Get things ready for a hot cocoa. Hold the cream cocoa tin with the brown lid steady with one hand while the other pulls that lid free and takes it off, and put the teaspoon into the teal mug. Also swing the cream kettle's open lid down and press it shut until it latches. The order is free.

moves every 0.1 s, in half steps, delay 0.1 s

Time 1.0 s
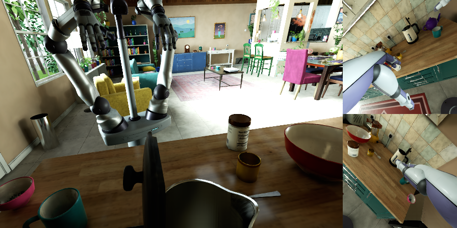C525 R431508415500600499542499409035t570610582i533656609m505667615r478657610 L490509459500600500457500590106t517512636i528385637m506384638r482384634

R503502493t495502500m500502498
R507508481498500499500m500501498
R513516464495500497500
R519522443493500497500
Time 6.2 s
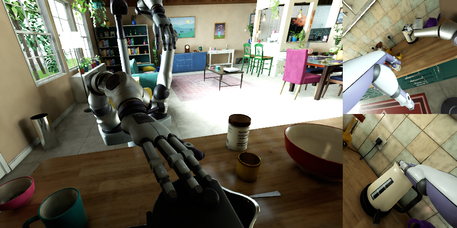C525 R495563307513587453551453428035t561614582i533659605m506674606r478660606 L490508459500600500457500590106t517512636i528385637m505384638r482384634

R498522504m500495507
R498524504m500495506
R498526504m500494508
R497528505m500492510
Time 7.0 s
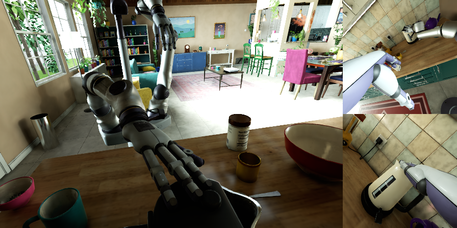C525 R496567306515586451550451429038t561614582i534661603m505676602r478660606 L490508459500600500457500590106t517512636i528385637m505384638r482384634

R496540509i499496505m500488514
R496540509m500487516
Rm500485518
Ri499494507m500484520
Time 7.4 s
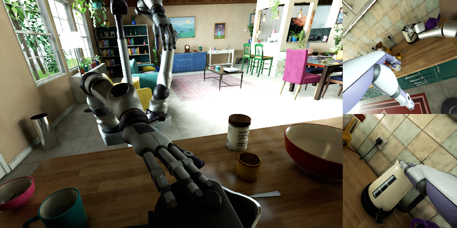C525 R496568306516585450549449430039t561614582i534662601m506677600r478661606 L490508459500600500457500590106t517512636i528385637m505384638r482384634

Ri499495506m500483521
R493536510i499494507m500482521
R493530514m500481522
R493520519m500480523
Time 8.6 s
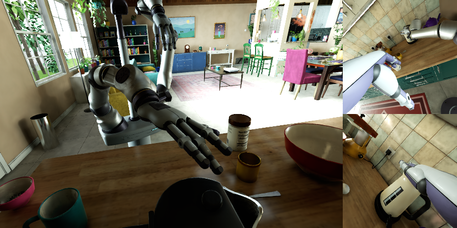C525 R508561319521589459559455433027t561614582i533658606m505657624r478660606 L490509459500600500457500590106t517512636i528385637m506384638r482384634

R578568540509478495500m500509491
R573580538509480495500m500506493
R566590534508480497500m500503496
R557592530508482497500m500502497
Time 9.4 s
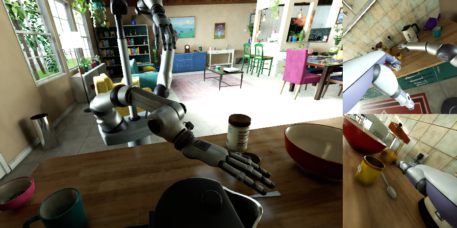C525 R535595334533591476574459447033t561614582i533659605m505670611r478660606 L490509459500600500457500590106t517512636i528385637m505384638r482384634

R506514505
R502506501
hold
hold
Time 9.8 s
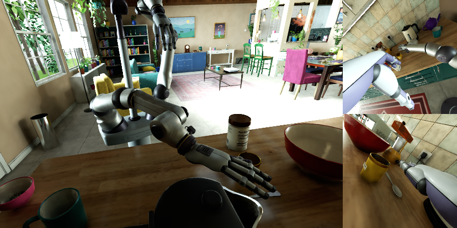C525 R537598335534591477574459447033t561614582i533659605m506670611r478660606 L490509459500600500457500590106t517512636i528385637m506384638r482384634

hold
Rt501499501i499493508m500497504
Rt504497502i497474519m500482516r501493507
Rt507495502i495458520m500457523r503470520
Rt506494504i495453512m500444517r505452521
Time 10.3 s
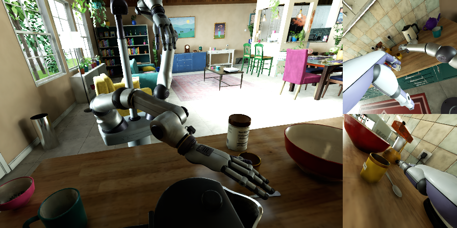C525 R537598335534591477574459447022t564613583i531642620m506659622r478656611 L490509459500600500457500590106t517512636i528385637m505384638r482384634

Rt506495503i497468504m500457508r505448512
Rt504496502r503465502
Ri499492498m500489499
Rt501498502m500494498r501494499
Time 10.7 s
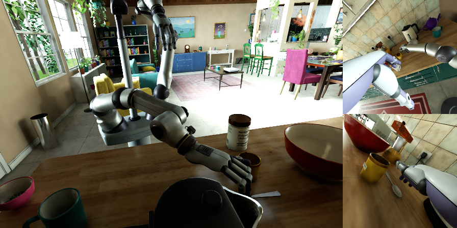C525 R537598335534591477574459447000t570607586i527602628m506608635r484600628 L490509459500600500457500590106t517512636i528385637m506384638r482384634

hold
R504504497499498497500i500499500
R506508496498496495500
R511514492497496492500
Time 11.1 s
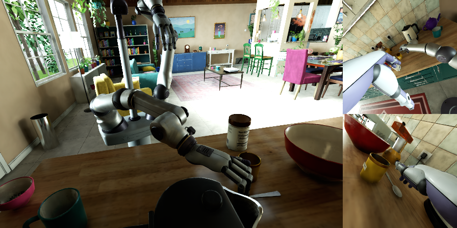C525 R537599335536591477574458448000t571605588i527598626m505603633r484596627 L490509459500600500457500590106t517512636i528385637m505384638r482384634

R514516489495494488500
R517520488494494486500
R517520488492494485500
R512524488491494487500
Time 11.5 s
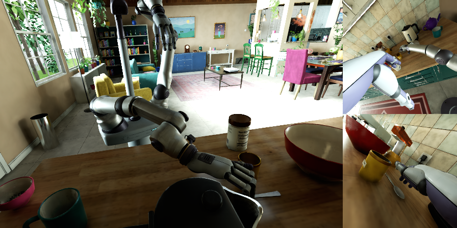C525 R541602332545586475572449454000t571605588i527598626m506603633r484596627 L490509459500600500457500590106t517512636i528385637m505384638r482384634

R507524490492496489500
R505522494493498492500
R503522495494498495500
R501512494
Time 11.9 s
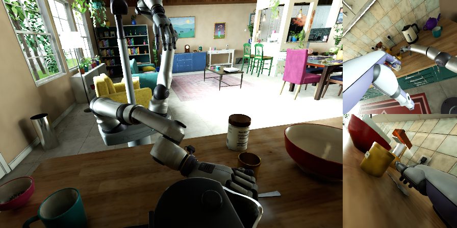C525 R543607330551581471570441459000t571605588i527598626m506603633r484596627 L490509459500600500457500590106t517512636i528385637m505384638r482384634

R499510497498498499500
hold
hold
hold
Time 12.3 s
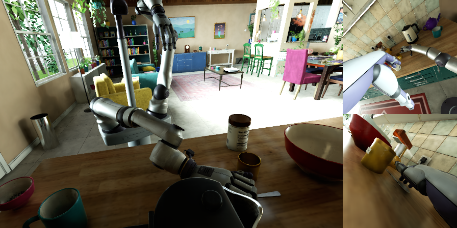C525 R543609330552580470570440461000t571605588i527598626m505603633r484596627 L490509459500600500457500590106t517512636i528385637m505384638r482384634

R500502500
hold
R500504500
R500506500497500501500
R500506500496500503500
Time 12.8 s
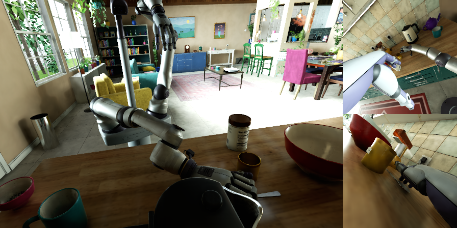C525 R543609330552580470570440461000t571605588i527598626m505603633r484596627 L490509459500600500457500590106t517512636i528385637m506384638r482384634

R498504499496500503500
R496502500497498505500
R493502501497496507500
R488502503497496510500
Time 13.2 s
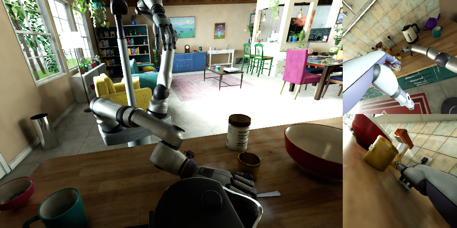C525 R542610330550581469571441463000t571605588i527598626m506603633r484596627 L490509459500600500457500590106t517512636i528385637m505384638r482384634

R479500506498494513500
R471498510499494515500m500498501
R461498512502494519500m500497501
R455496514502494523500
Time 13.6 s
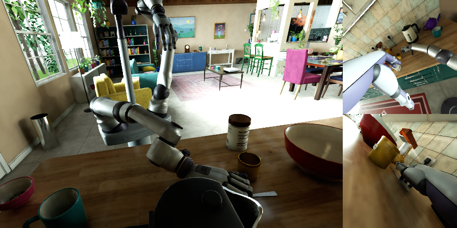C525 R538610331544584469578447467000t571605588i527598626m505605633r484596627 L490509459500600500457500590106t517512636i528385637m506384638r482384634

R455496514502494523500m500495500
R457496515502494523500m500494500
R456496517502496523500m500493500
R459496520503498521500m500492500
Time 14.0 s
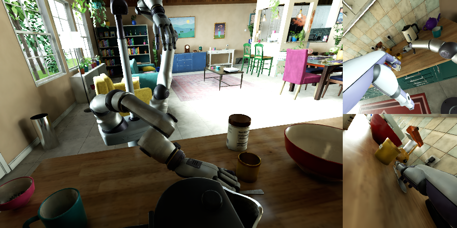C525 R528608334532590471587460470000t571605588i527599626m506606633r484596627 L490509459500600500457500590106t517512636i528385637m505384638r482384634

R460496523503500521500
R461496525503500521500m500492500
R461494525504502520500m500492500
R463494526504502520500
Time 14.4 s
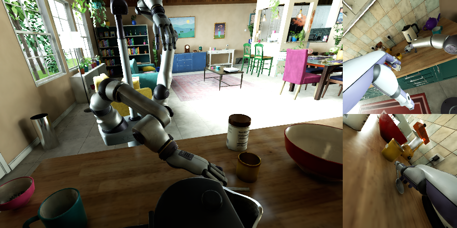C525 R519606338519594472592473470000t571605588i527598626m506604633r484596627 L490509459500600500457500590106t517512636i528385637m505384638r482384634

R464494525504502520500m500494500
R466494524504502520500
R472494522503502517500
R478494518502502514500m500498500
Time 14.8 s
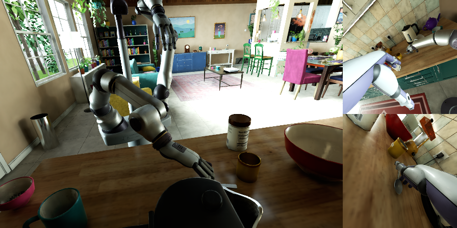C525 R510604343506596474594486468000t571605588i527598626m505600633r484596627 L490509459500600500457500590106t517512636i528385637m506384638r482384634

R486496511502502510500
R493498505m500501500
R496500503
Rm500502500
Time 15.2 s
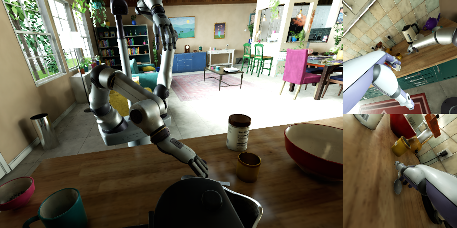C525 R506603346499597475594493467000t571605588i527598626m505599633r484596627 L490509459500600500457500590106t517512636i528385637m506384638r482384634

R500500500m500502500
Rm500503500
R504500497499502502500
R511504496494504504500
R521506494491506505500
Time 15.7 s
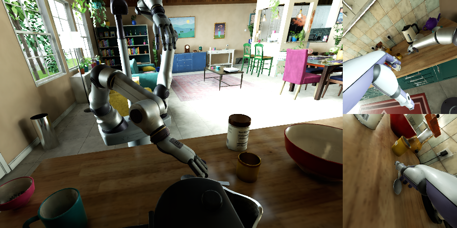C525 R506603346498597475594493466000t571605588i527598626m506602633r484596627 L490509459500600500457500590106t517512636i528385637m505384638r482384634

R531506495492510507500
R536506500494516508500m500502501
R531506510497518505500
R520508523500518504500m500503501
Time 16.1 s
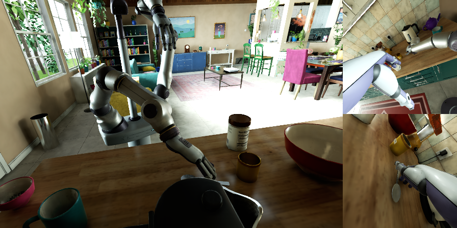C525 R512603345492595469591495459000t571605588i527597626m505601633r484596627 L490509459500600500457500590106t517512636i528385637m506384638r482384634

R508508535503518508500i500501500
R497508543505518509500
R490508548505518507500
R484508548505518507500
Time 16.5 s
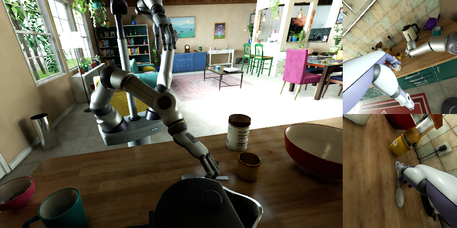C525 R514603351485595471584498447000t571605588i527598626m506606633r484596627 L490509459500600500457500590106t517512636i528385637m506384638r482384634

R482508542505518507500m500496500
R483508534505516507500m500495500
R488506525506512505500m500494500
R491506518m500494501
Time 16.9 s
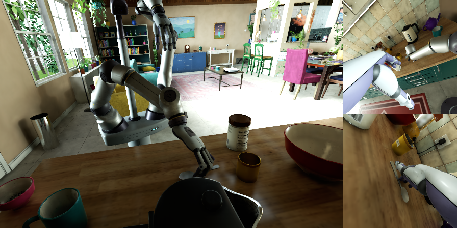C525 R511602360479595476577501436000t571605588i527599626m506606633r484596627 L490509459500600500457500590106t517512636i528385637m506384638r482384634

R494508508i500499500m500494501
R496508503503500504500
Rm500494501
hold
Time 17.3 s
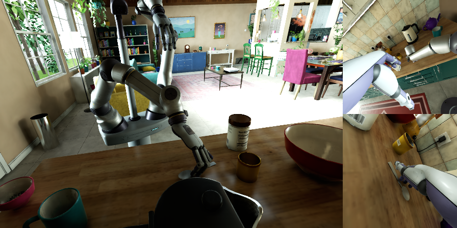C525 R511602362478595477575502434000t571605588i527598626m505604633r484596627 L490509459500600500457500590106t517512636i528385637m506384638r482384634

R500500500500500500500
R497500501502500501500
R500492500504502502500m500498500
R510482498504506497500m500501499
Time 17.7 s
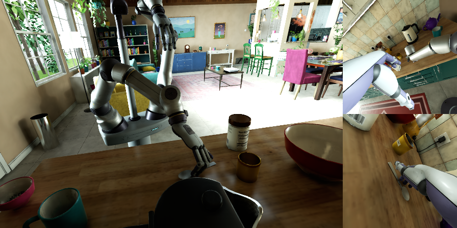C525 R510602362478595477575502434000t571605588i527598626m505600634r484596627 L490509459500600500457500590106t517512636i528385637m505384638r482384634

R525472499503512490500m500503499
R537468498503518484500
R547468499504522478500m500502500
R555468498507526472500
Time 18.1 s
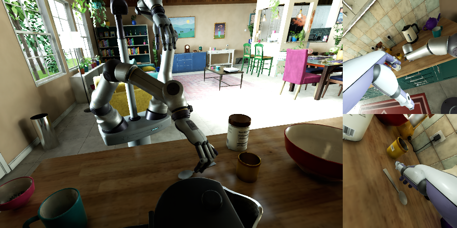C525 R515597362483597482569499428000t571605588i527598626m506602633r484596627 L490509459500600500457500590106t517512636i528385637m506384638r482384634

R555472500506526474500
R549476499503524475500
R539482501503520479500
R527488500502514487500
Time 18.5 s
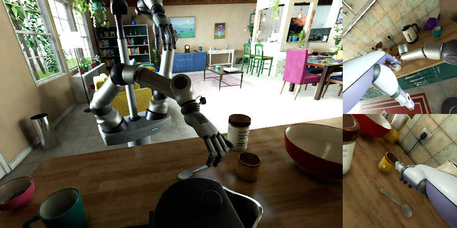C525 R528591362500599487553490416000t571605588i527598626m506602633r484596627 L490509459500600500457500590106t517512636i528385637m505384638r482384634

R515494501499508493500
R504498500
hold
hold
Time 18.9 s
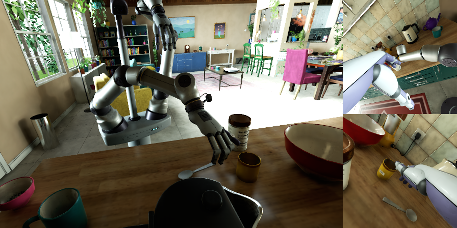C525 R532589362506599488546487412000t571605588i527598626m505602633r484596627 L490509459500600500457500590106t517512636i528385637m505384638r482384634

hold
Rt508490506i500503504m500501500
Rt513460526i501508510m500504502r500503502
Rt495427543i501513511m500509504r499508504
Rt453405542i501512507m500510504r499516506
Rt437422524i500505503m500509503r499516504
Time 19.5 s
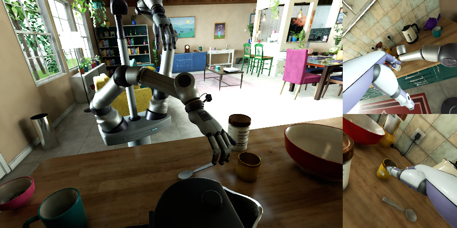C525 R532589362505599488546487412022t582568613i528607635m506607635r484600630 L490509459500600500457500590106t517512636i528385637m505384638r482384634

Rt454452505i500503500m500505501r499510502
Rt481478496r500504500
Rt491492498r500501500
Rt494502500i500497500m500497500r500497500
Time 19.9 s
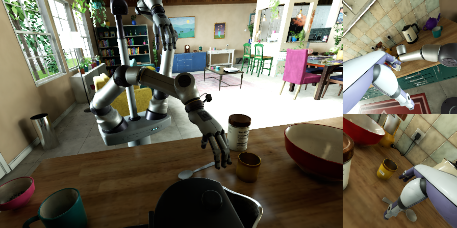C525 R532589362505599488546487412106t523490637i528614638m506616638r482615634 L490509459500600500457500590106t517512636i528385637m506384638r482384634

Rt495509501i499492501m500492500r501491500
Rt498514501i499487500m500488500r501487500
Rt499513500i499488500m500488500r501488500
Rt500510500i499490500m500488500r501488500
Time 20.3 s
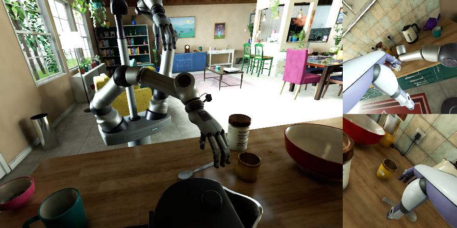C525 R532589362505599488546487412093t517497637i527606638m505608638r483607634 L490509459500600500457500590106t517512636i528385637m505384638r482384634

Rt500511500i499489500m500488500r501488500
Rt500513500i499489500m500488500r501488500
Rt500511500i499489500m500488500r501488500
Rt500510500i499489500m500488500r501488500
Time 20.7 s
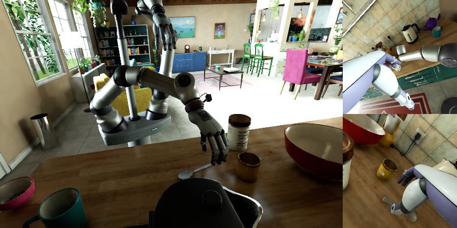C525 R532589362505599488546487412064t517512637i526591638m505593638r485592634 L490509459500600500457500590106t517512636i528385637m505384638r482384634

Rt500509500i499488500m500488500r501488500
Rt500509500i499488500m500488500r501489500
Rt500509500i499494500m500495500r500495500
Rt500504500i500496500m500495500r500497500
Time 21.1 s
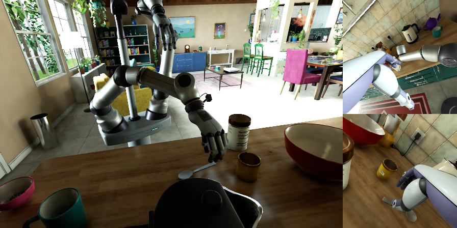C525 R532589362505599488546487412037t516524637i525577638m506577638r486577634 L490509459500600500457500590106t517512636i528385637m505384638r482384634

Rt500504500m500498500
Rt501508498i499494498m500496499
Rt500502500i500499500m500499500
hold
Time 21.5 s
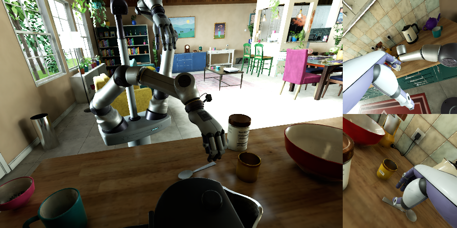C525 R532589362505599488546487412025t517531637i524572638m506573638r486574634 L490509459500600500457500590106t517512636i528385637m505384638r482384634

hold
Ri500501500
hold
R498506499
R497514501
R496524503501498498500
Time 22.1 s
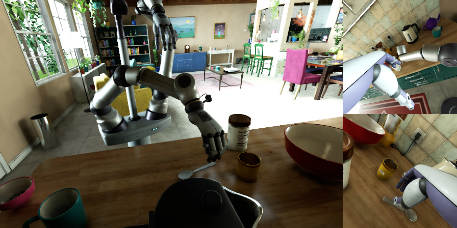C525 R531590362505599488546487412026t517530637i524573638m505572638r486574634 L490509459500600500457500590106t517512636i528385637m506384638r482384634

R496530503499498497500
R495532502
R496528503
R497518501
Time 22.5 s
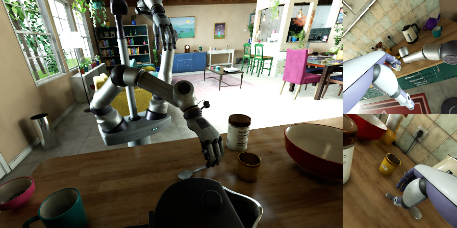C525 R531596363507599487546486413026t517530637i524573638m506572638r486574634 L490509459500600500457500590106t517512636i528385637m506384638r482384634

R500512500
hold
R500502500
hold
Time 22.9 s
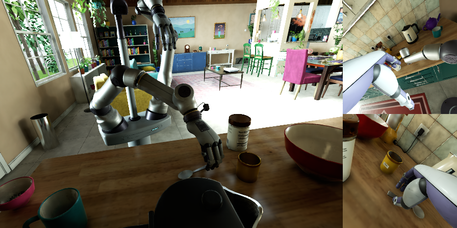C525 R531598363507599487546486413026t517530637i524573638m505572638r486574634 L490509459500600500457500590106t517512636i528385637m506384638r482384634

hold
R500506500
R500516500
R498520499
R498518499
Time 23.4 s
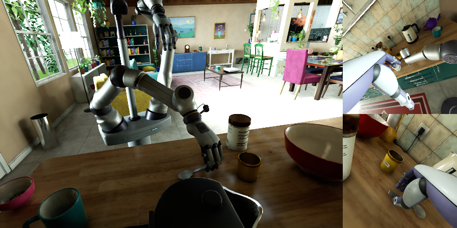C525 R531600363507599487547486413026t517531637i524573638m506572638r486574634 L490509459500600500457500590106t517512636i528385637m505384638r482384634

R500520500
R500518500
Rt500498500
hold
R501516498t500503500i500495500m500495500r500495500
hold
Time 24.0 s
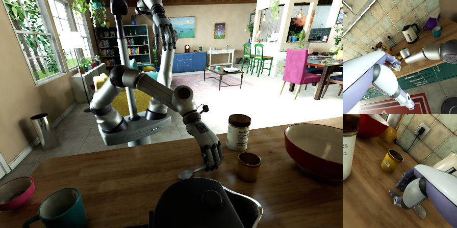C525 R530600363507599488547486413024t517532636i524572638m506572638r486574634 L490508459500600500457500590106t517512636i528385637m505384638r482384634

Ri499495500m500495500r500495500
Rt500503501i499495500m500495500r500495500
Rt500504500i499495500m500495500r500495500
Rt500505500i499494500m500495500r500495500
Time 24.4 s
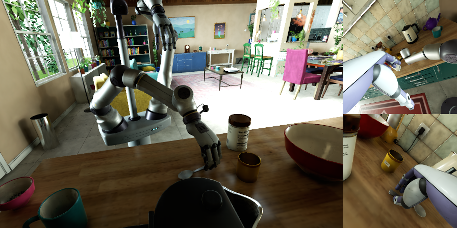C525 R530600363507599488547486413016t516533637i524565638m505565638r487567634 L490508459500600500457500590106t517512636i528385637m506384638r482384634

R500516496t500506500i499494500m500494500r500495500
Rt500507500i499494500m500495500r500495500
Rt500506500i500495500m500495500r500495500
Rt500507500r500496500
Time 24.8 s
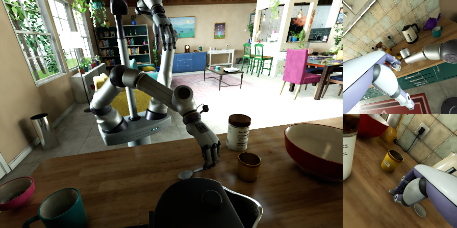C525 R530600363507599488547486413004t517538637i523558638m505558638r487560634 L490508459500600500457500590106t517512636i528385637m506384638r482384634

Rt500507500r500497500
Rt500503499i500498499r500497500
R501516498t500508497i500494498m500497499r500495500
Rt501509496m500496498
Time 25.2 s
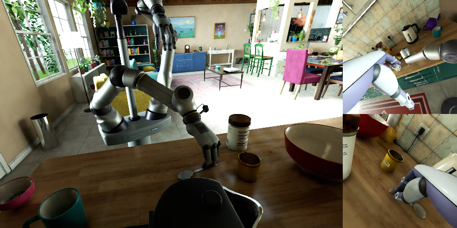C525 R530600363507599487547486413000t517542637i523556638m505557638r488556634 L490508459500600500457500590106t517512636i528385637m506384638r482384634

Rt501510496i499493497
hold
Rt501510496i499493497
hold
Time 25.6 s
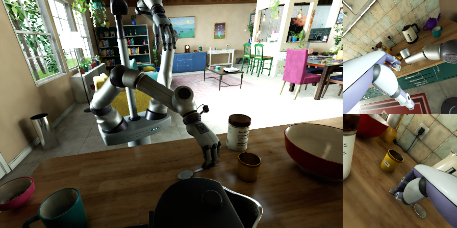C525 R531600363507599487546485413000t516544636i523555638m505556638r488552634 L490509459500600500457500590106t517512636i528385637m505384638r482384634

Rt502512496i499492497m500496498
R500502500500500500500
R500504500t502514495i499490496
R500498500t502515495m500495498
R500484500t502516494i499490496
R500468500t502517493i499489495m500494497
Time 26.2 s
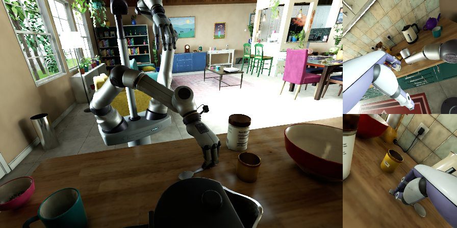C525 R530600363507599487546485413000t516544636i523555638m505556638r488552634 L490509459500600500457500590106t517512636i528385637m505384638r482384634

R500456500t503517493
R500458500t503518493i499488495
R502468501t503519492m500493496
R502482501t503520492i499487495
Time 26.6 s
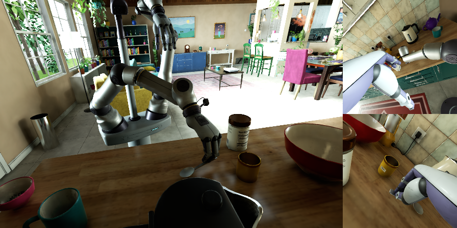C525 R530592363507599487546485413000t516545636i523554638m505556638r488552634 L490509459500600500457500590106t517512636i528385637m506384638r482384634

Rt504521491i499487494
Rt504522491i499486494m500492496
Rt504523490i499486493m500492495
Rt504524489i499485493m500491495
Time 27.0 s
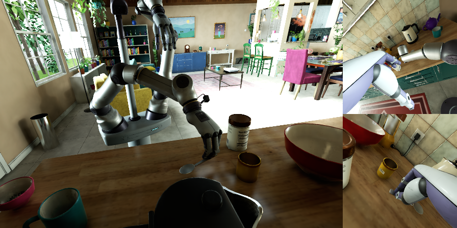C525 R531590363507599487546485413000t516545636i523554638m506557638r488552634 L490509459500600500457500590106t517512636i528385637m506384638r482384634

R495496497501500498500t504525489
R486490491502502496500t504525488i499484493
R472478484504504491500t505526487i499483492
R458466477507504486500t505527487
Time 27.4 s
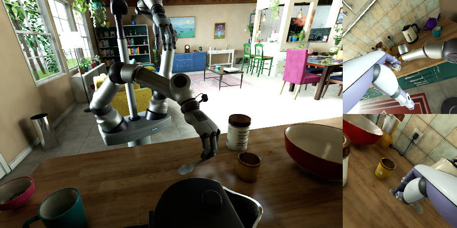C525 R529588362509599488545485412000t515546636i523554638m506557638r488552634 L490509459500600500457500590106t517512636i528385637m506384638r482384634

R441456467509506482500t505528486i499482491m500489494
R431450460510508478500i498481491
R425448457510508474500t505529485
R422448455510508474500t505530484i498480490m500488493
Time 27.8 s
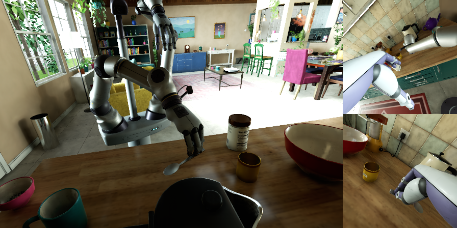C525 R516578354524597494538485409000t515546635i523554638m505557639r488552634 L490509459500600500457500590106t517512636i528385637m506384638r482384634

R420448454512510475500t506531484
R420450454512510475500t506531483i498479489
R420452454511510472500t506532483
R420456454510508474500t506533482i498478489m500487493
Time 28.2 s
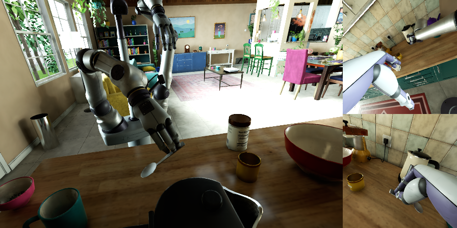C525 R499567345543590499529486405000t515546635i523554638m506557639r488552634 L490509459500600500457500590106t517512636i528385637m506384638r482384634

R420458454510508474500t506534481i498477488m500487492
R418458454511510472500t507535480m500486492
R418460454513510473500
R418464454513510473500t507536479i498476487
